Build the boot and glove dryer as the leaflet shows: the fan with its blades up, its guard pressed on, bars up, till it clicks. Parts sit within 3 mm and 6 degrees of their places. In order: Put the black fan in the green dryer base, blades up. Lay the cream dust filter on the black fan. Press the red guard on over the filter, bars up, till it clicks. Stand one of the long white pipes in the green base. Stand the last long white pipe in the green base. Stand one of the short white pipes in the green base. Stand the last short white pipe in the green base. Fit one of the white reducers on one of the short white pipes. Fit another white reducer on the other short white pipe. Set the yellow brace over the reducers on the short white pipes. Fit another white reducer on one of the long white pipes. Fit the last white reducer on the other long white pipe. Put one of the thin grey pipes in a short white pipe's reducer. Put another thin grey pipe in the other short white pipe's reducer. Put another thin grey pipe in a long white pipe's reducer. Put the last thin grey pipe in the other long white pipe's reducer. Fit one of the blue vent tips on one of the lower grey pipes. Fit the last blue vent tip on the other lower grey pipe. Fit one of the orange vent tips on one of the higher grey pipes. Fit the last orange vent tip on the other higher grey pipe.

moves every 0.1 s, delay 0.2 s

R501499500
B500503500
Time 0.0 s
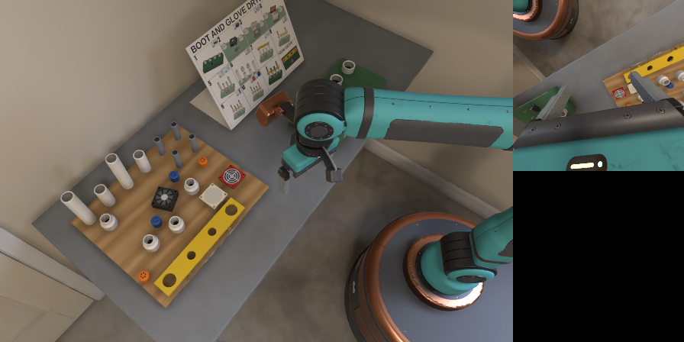C560 R528682350500600500420500440110

B501512500
B503525500
B504538500
B505549500
B506557500
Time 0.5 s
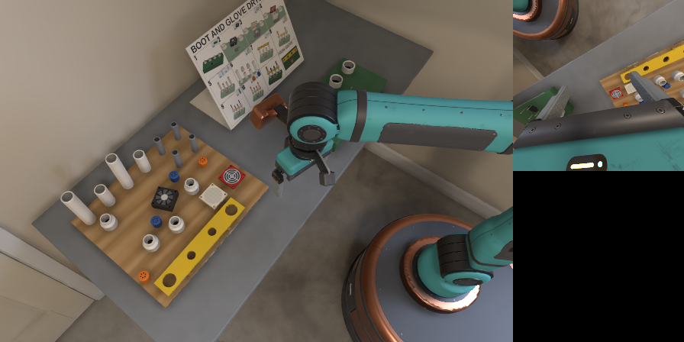C560 R523682347500600500420500440110

B507564501
R501499499 B508569501
B508571501
B508570500
B507567500
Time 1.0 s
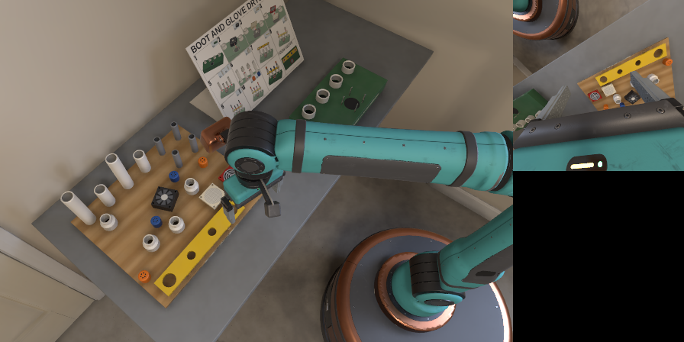C560 R497682331500600500420500440110

B506561500
B505553500
B505543500
B504532500
B502519501
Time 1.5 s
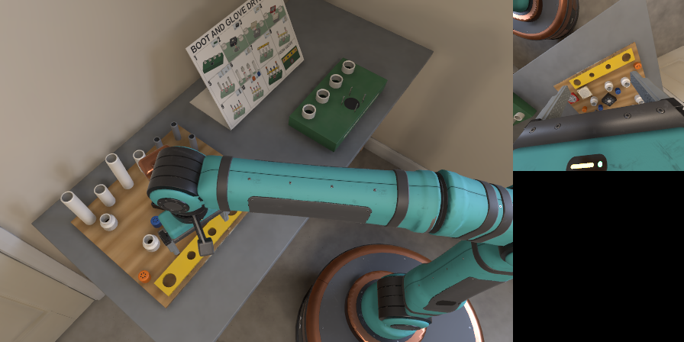C560 R470682316500600500420500440110

hold
hold
hold
hold
hold
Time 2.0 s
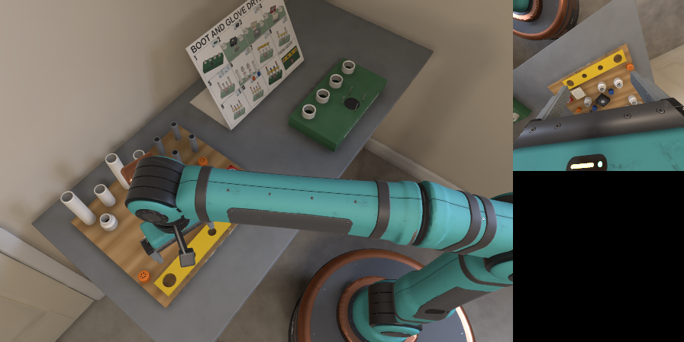C560 R465682312500600500420500440110

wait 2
R501499500500499500500
R500500502500498500500
R499502504500495500500
R497505508500490500500
R495508512500485500468
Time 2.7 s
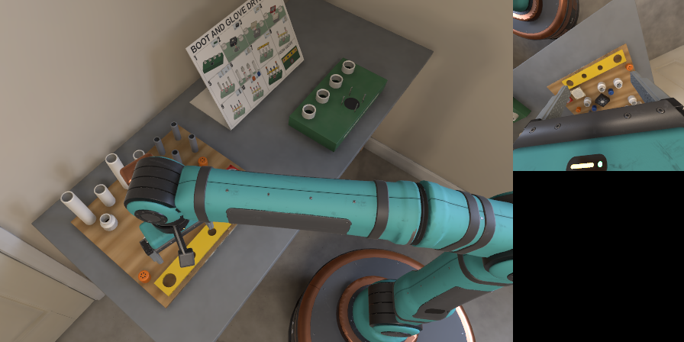C560 R464683312500600500421500439110

R493511516500481500500
R491512518500478501500
R491513519500476501500
R491513519500476501500
R491513519500476500500
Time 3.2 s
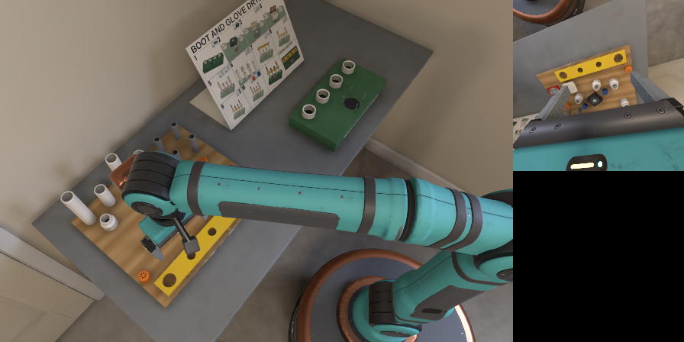C560 R462686317501600500435500424110

R490513519500477500500
R490513519500476500500
R490514520500477500500
R491514519500476501500
R491513519500476501500
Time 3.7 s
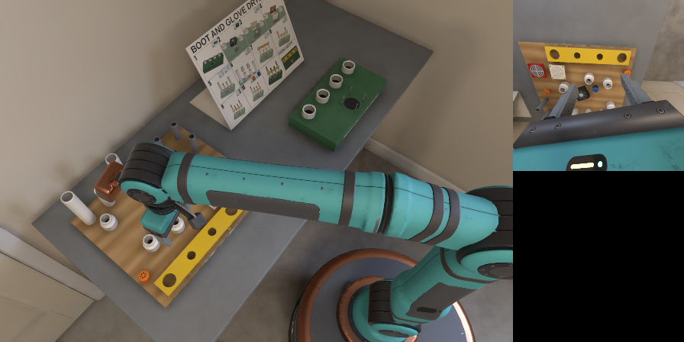C560 R457693325500600500466500406078

R491513519500476501500
R490513519500476500500
R490514519500477500500
R490513519500477500500
R491513520500477500500
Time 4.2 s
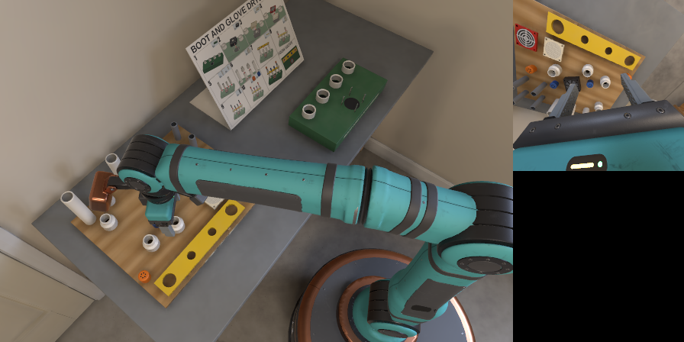C560 R453698333500600500498500400078

R490513519500476500500
R490514519500476501500
R491514519500476501500
R491514520500476501500
R491514520501476500500
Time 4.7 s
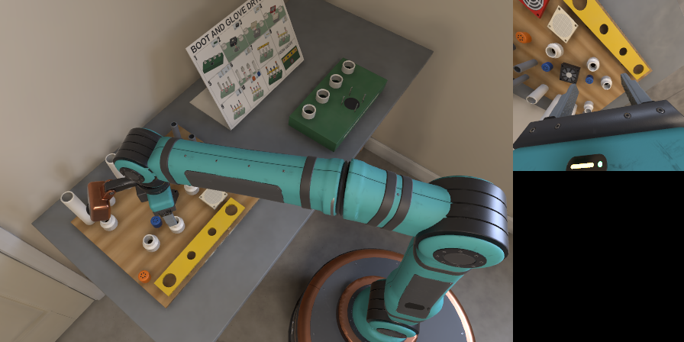C560 R448705342500600500536499407078

R490514519501476500500
R490516519500477500500
R490517519500477500500
R491517519500477500500
R491518519500476500500
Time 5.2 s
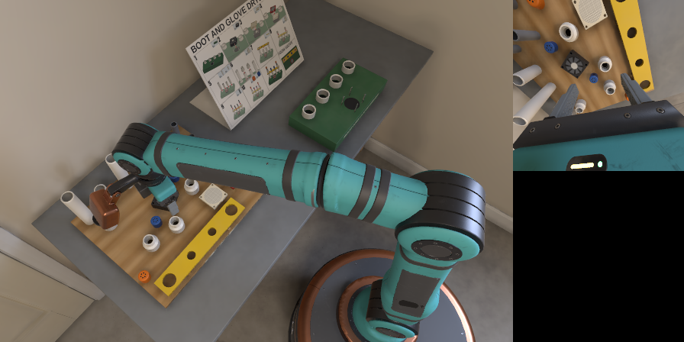C560 R443712350500600500566500425078

R491519519500476500500
R490520519500476500500
R490521518500477500500
R491522517500479500500
R494522515500483500500
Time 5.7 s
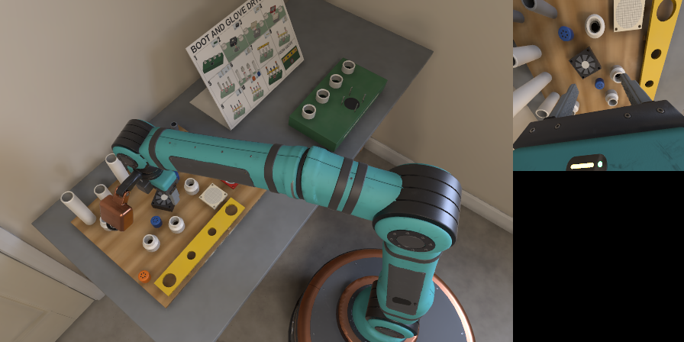C560 R439720358500600500588500452078

R495523512500487501500
R497522508500491501500
R499518504
R500512501
R501505500500499500500
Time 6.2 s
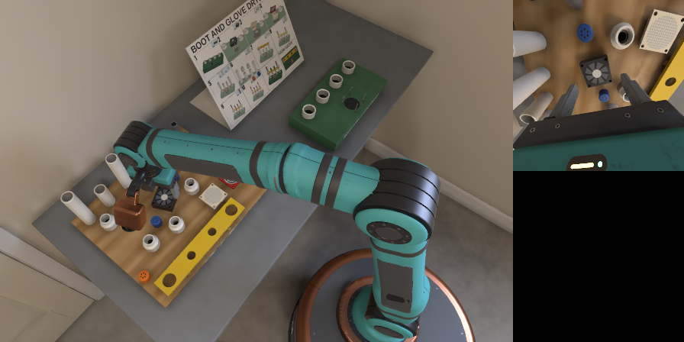C560 R435730365500600500597500475078

hold
hold
hold
R501500500
R501503500
R501508500
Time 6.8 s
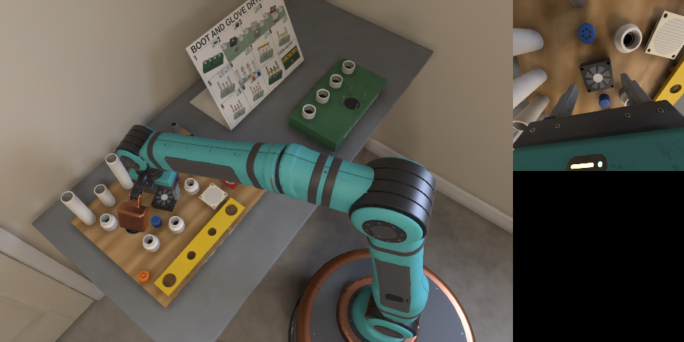C560 R435734365500600500598500478078

R501515500501500500500
R501520500
R501521499
R501518499
R501512500
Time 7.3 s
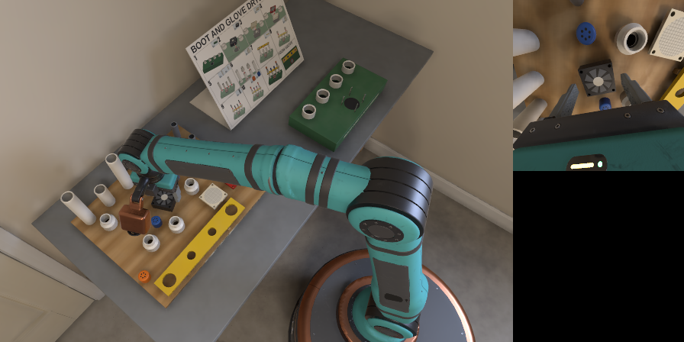C560 R435739365500600500598500478078

R501507500
R501503500
hold
hold
hold
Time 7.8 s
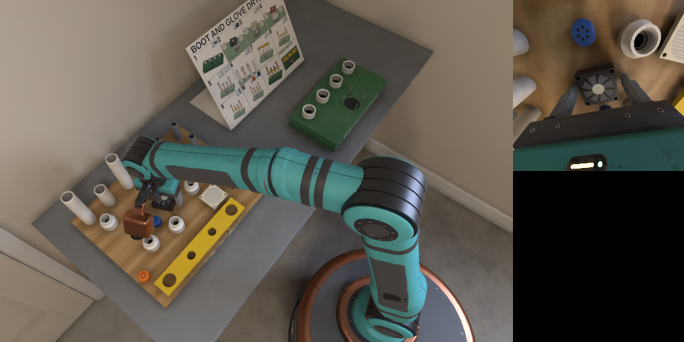C560 R435744365500600500598500478078

R501499500500500500474
hold
hold
hold
R501498500
hold
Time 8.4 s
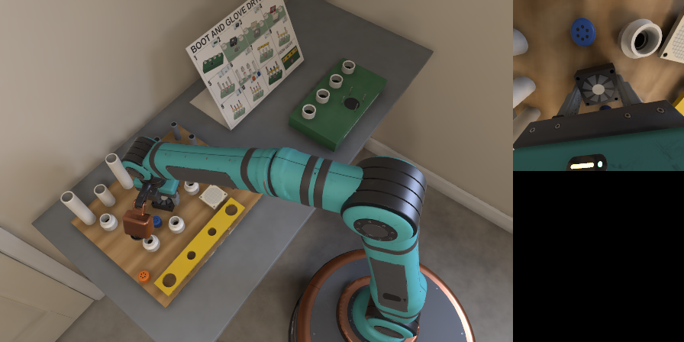C560 R435745365500600500598500478059

R501495500500500500490
R501491500
R502482500
R505468502500501501500
R511456506500504501500
R523447512500508501500
R535449519500513500500
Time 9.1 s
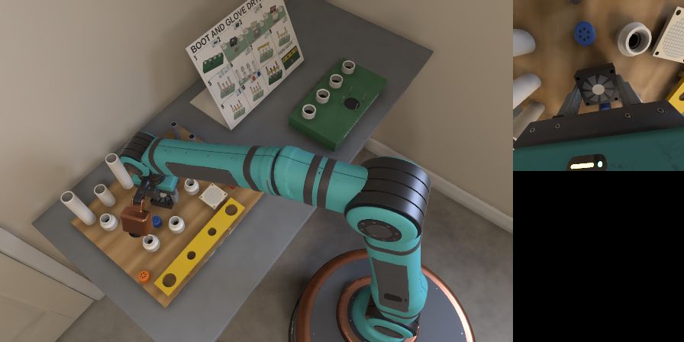C560 R435738365500600500597500477059

R547458527500518500500
R555470532500522500500
R561482535500524499500
R563490536500524499500
R563493536500524499500
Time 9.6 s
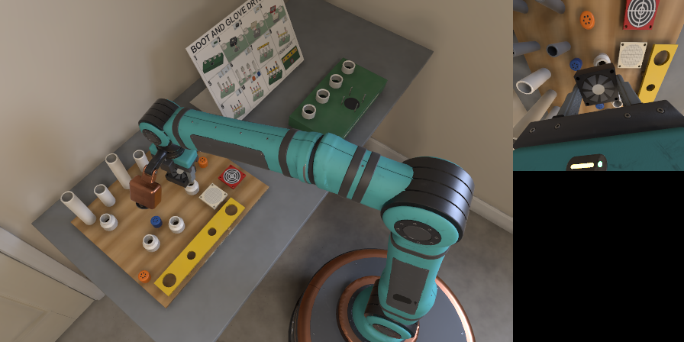C560 R452721375499600500590501456059

R563494536500524500500
R563494536501525500500
R564495536501525500500
R564495536501525499500
R564495536500524499500
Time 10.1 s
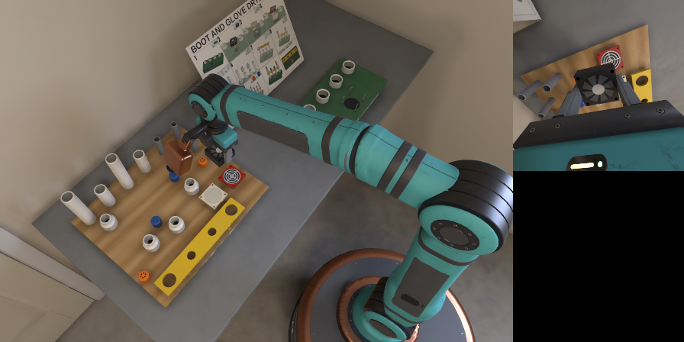C560 R478718390499600500568500427059

R563495537500524499500
R563495537500524500500
R563495537501524500500
R563495536501525499500
R563494536501525499500
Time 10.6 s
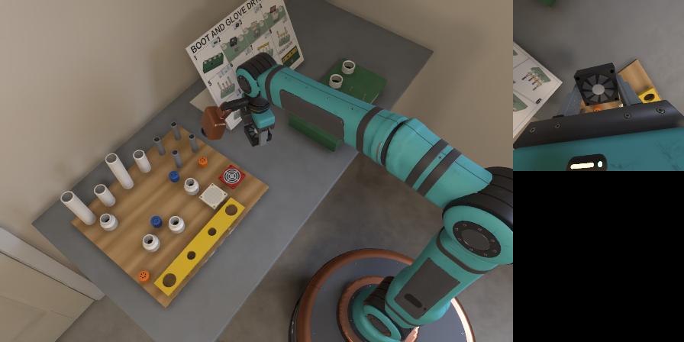C560 R505717406499600499538499408059

R563495536501525499500
R563495536501524499500
R563495536500524499500
R563495537500524499500
R563495537500524499500
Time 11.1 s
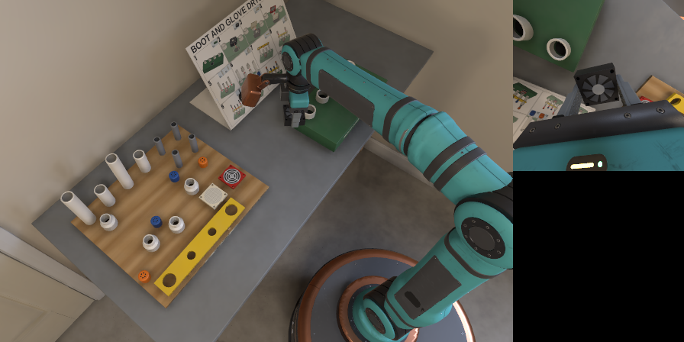C560 R531715421499600500503500400059

R563496537501524499500
R563497536501524499500
R562499536501524499500
R560500535501524499500
R555502532501522499500
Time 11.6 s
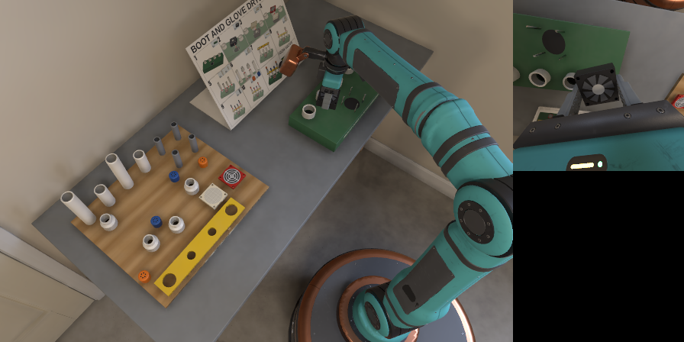C560 R558713436499600500467499405059

R548505528500519499500
R538508522500514499500
R527511515500510500500
R515512508
R506509503501503500500
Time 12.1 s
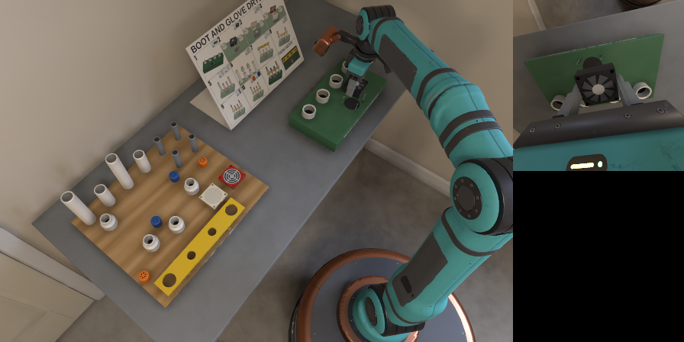C560 R579716448500600499442499419059

R501505500
hold
hold
hold
R499500499
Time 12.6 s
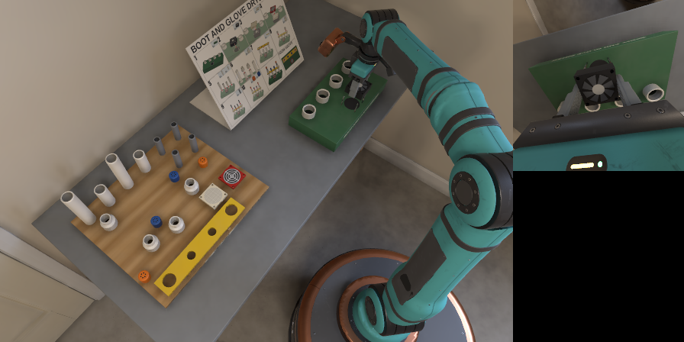C560 R581719450500600500439500421059

R498505499500499500500
R498511498
R498516498
R499519498
R499520498
R500520499
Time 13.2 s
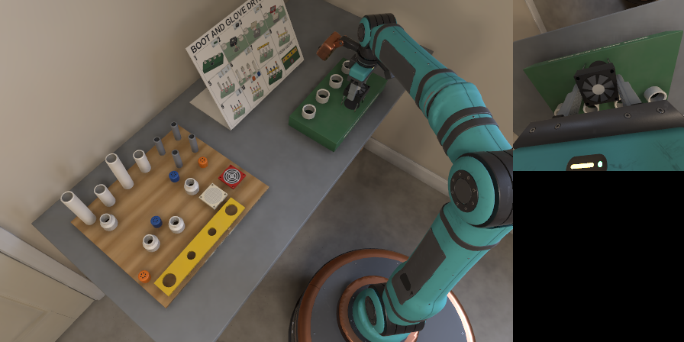C560 R581723450500600500439500420059

R500520499
R500519499
R500517499
R500512499
R500506499
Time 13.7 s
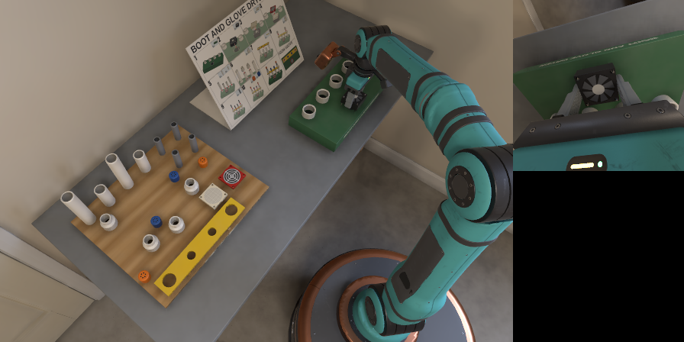C560 R581732450500600500439500420059

hold
hold
R500500499500500500519
hold
hold
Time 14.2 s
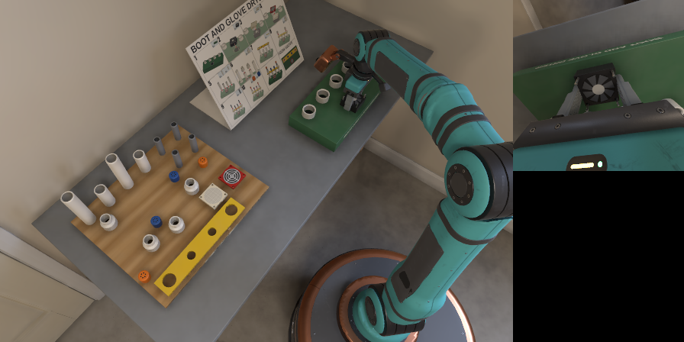C560 R581735450500600500439500420059

hold
R500496499
R500491499
R499483498
R497470497
R492460493501500500495
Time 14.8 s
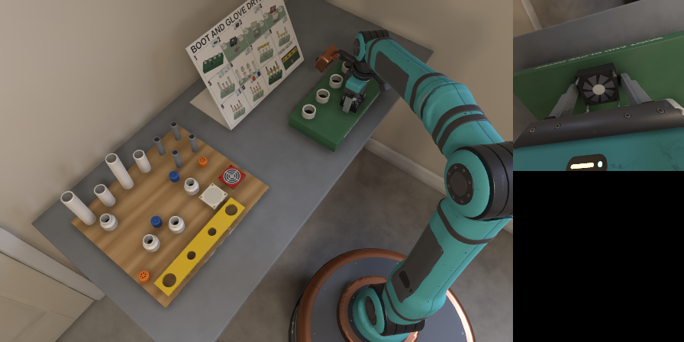C560 R581735450500600500439500421078

R481455485
R468458475
R456467467
R449478461500500501500
R446488458
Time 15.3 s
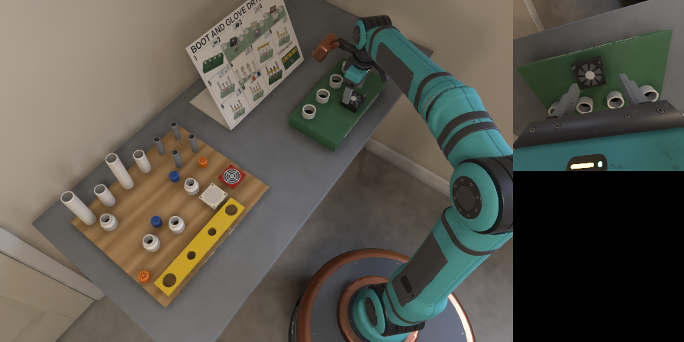C560 R577722447500600501439500420073

R445495457501500502500
R444500457
R444504457501500502500
R444506457
R444508457
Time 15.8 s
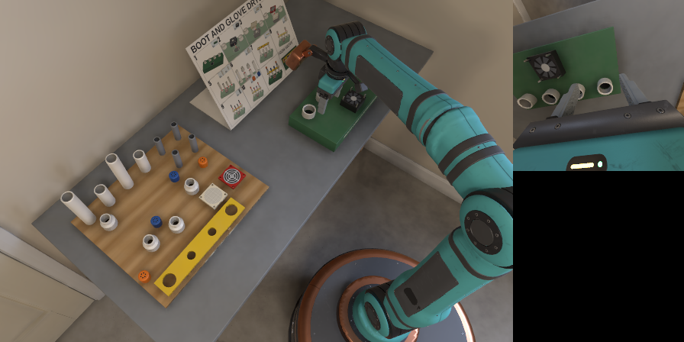C560 R553714429499600502439501421073

R444508458500500502500
R444509457501500502500
R445509458
R445510457501501502500
R445510458
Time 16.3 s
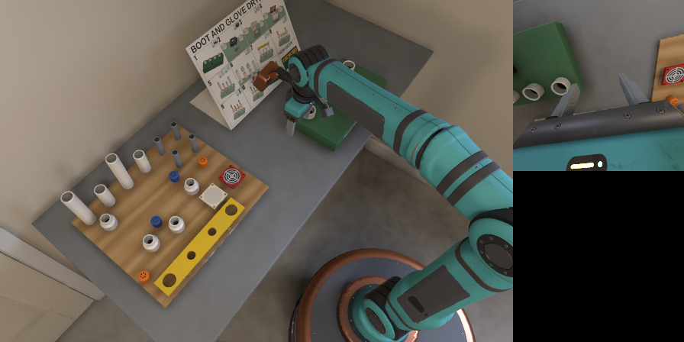C560 R529717412498600503439501421073

R444510458
R444510458500500502500
R444511458
R445511457500500502500
R445512458501500502500
